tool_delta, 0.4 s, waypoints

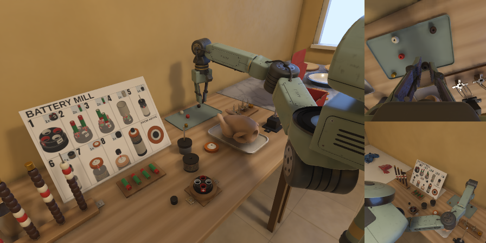R 75 415 934, 0 100 1, 93 0 38, 18. Base. Camera 510, -3 50 86, 100 5 0

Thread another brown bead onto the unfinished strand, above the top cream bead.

R444417461501499502497 B500500500
